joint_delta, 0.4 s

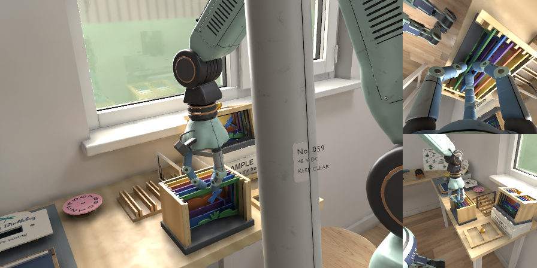R joints -32 8 121 -9 45 21, 305 195 125, -3 -4 -100, 95 30 -4, 15, tips 0 -15 146, 14 7 146, -14 8 146. Torso joints 217. Base. Camera -314 333 461, 92 -19 -33, -22 -97 -6

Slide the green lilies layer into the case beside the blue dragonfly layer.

R501490460506543421511t500496500i505504501m496503500 B500500500
